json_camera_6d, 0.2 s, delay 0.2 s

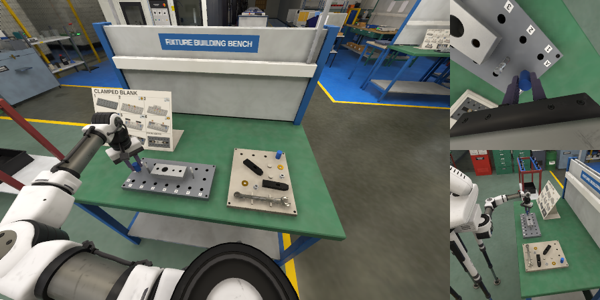R -385 70 650, 0 72 70, -68 51 -52, 23. Base. Head 8 44. Camera 548, 0 -72 -70
{"arm": {"position": [-0.385, 0.070, 0.650], "rotation": [0.730, 0.473, -0.492, -0.683, 0.510, -0.523], "gripper": 0.023}, "base": [0.000, 0.000, 0.000], "head": [0.139, 0.770]}

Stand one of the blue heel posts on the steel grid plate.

{"arm": {"position": [-0.385, 0.079, 0.658], "rotation": [0.731, 0.474, -0.492, -0.683, 0.510, -0.523], "gripper": 0.000}, "base": [0.000, 0.000, 0.000], "head": [0.139, 0.770]}
